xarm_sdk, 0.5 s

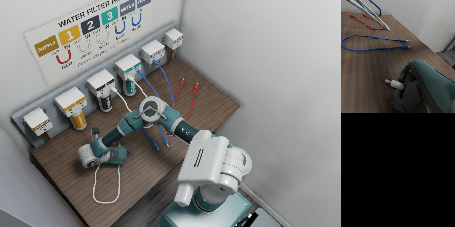R 499 -27 776, 32 -29 -90, -67 -74 0, 13, tips 17 27 106, 17 67 107, 7 43 74, -10 41 66, -21 39 59. Base. Camera 29 258 1916, 34 -45 -83, -71 -70 9
arm.set_servo_cartesian([498.6, -27.3, 776.2, 180.0, -25.8, -42.3])
arm.set_gripper_position(112)
arm.move_thumb(16.9, 27.4, 105.7)
arm.move_index(17.3, 67.0, 107.5)
arm.move_middle(6.6, 43.1, 74.0)
arm.move_ring(-9.8, 40.5, 66.0)
arm.move_little(-21.0, 39.3, 59.3)
base.move(0.0, 0.0, 0.0)

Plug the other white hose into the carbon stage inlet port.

arm.set_servo_cartesian([498.8, -27.4, 774.0, 180.0, -25.7, -42.4])
arm.set_gripper_position(35)
arm.move_thumb(16.9, 31.8, 106.0)
arm.move_index(18.1, 58.4, 107.4)
arm.move_middle(6.6, 43.5, 73.4)
arm.move_ring(-9.8, 41.2, 65.2)
arm.move_little(-20.7, 39.3, 59.3)
base.move(-0.1, 0.0, 0.0)
